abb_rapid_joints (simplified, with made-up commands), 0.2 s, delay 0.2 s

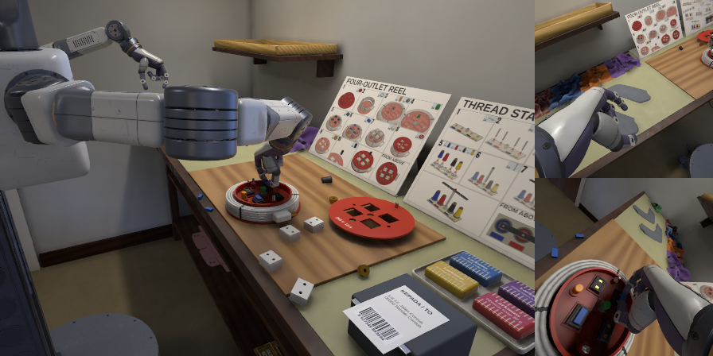R joints 99 63 -109 99 123 -54 -64, 519 -250 849, 8 -1 -100, 9 100 -1, 7, tips 18 31 106, 18 62 108, 7 45 64, -10 42 58, -22 41 52. L joints 69 96 -49 116 114 -68 16, 423 359 1030, -10 -36 -93, -97 23 2, 27, tips 15 -14 124, 21 -77 125, 6 -34 76, -9 -32 67, -20 -34 61. Torso joints 588. Base. Camera 69 -959 1225, 49 78 -39, 85 -53 0
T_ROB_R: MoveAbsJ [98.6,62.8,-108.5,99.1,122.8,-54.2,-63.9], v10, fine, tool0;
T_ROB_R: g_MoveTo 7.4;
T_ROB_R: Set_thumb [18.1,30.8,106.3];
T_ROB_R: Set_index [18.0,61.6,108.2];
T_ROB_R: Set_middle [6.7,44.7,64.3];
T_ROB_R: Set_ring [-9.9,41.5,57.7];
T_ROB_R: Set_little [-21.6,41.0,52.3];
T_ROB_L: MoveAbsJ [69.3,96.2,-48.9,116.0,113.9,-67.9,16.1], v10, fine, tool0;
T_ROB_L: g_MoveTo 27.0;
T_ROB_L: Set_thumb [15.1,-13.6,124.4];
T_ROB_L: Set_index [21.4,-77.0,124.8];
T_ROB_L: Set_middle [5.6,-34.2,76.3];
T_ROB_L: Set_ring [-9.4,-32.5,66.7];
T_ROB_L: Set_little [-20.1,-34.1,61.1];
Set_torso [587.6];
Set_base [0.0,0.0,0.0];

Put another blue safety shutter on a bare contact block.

T_ROB_R: MoveAbsJ [102.4,64.8,-112.7,107.3,109.3,-46.8,-57.8], v200, fine, tool0;
T_ROB_R: g_MoveTo 0.0;
T_ROB_R: Set_thumb [18.1,33.4,104.5];
T_ROB_R: Set_index [19.0,56.7,106.1];
T_ROB_R: Set_middle [6.7,44.8,64.2];
T_ROB_R: Set_ring [-10.0,41.6,57.6];
T_ROB_R: Set_little [-21.3,41.1,52.2];
T_ROB_L: MoveAbsJ [69.3,96.1,-48.9,116.0,113.9,-67.9,16.1], v10, fine, tool0;
T_ROB_L: g_MoveTo 26.9;
T_ROB_L: Set_thumb [15.3,-13.6,124.4];
T_ROB_L: Set_index [21.4,-76.8,124.8];
T_ROB_L: Set_middle [5.6,-33.9,76.5];
T_ROB_L: Set_ring [-8.9,-32.3,67.2];
T_ROB_L: Set_little [-18.8,-33.8,61.7];
